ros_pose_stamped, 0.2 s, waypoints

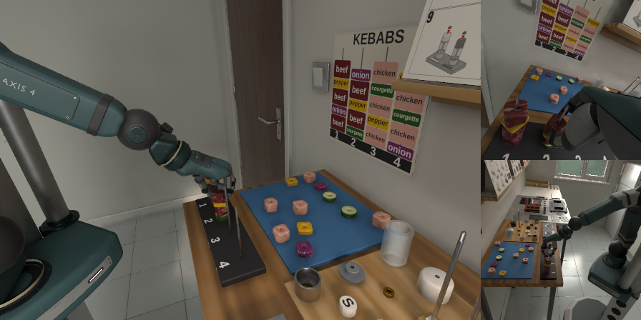R 361 330 91, -11 31 -94, 94 34 0, 17, tips 15 24 124, 15 68 125, 6 44 65. Base. Camera 654 -104 406, -42 81 -41, 90 43 -9
pose: {position: {x: 0.3613, y: 0.3296, z: 0.0907}, orientation: {x: -0.566, y: -0.807, z: -0.097, w: 0.138}}
gripper: {position: 0.0173}
thumb: {thumb_x: 0.0145, thumb_y: 0.0236, thumb_z: 0.1244}
index: {index_x: 0.0149, index_y: 0.0682, index_z: 0.1253}
middle: {middle_x: 0.0063, middle_y: 0.0437, middle_z: 0.0653}
base: {forward: 0.0000, left: 0.0000, turn_left: 0.000}

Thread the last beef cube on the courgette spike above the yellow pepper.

pose: {position: {x: 0.3612, y: 0.3297, z: 0.0962}, orientation: {x: -0.566, y: -0.807, z: -0.097, w: 0.138}}
gripper: {position: 0.0241}
thumb: {thumb_x: 0.0145, thumb_y: 0.0181, thumb_z: 0.1243}
index: {index_x: 0.0149, index_y: 0.0742, index_z: 0.1252}
middle: {middle_x: 0.0063, middle_y: 0.0437, middle_z: 0.0663}
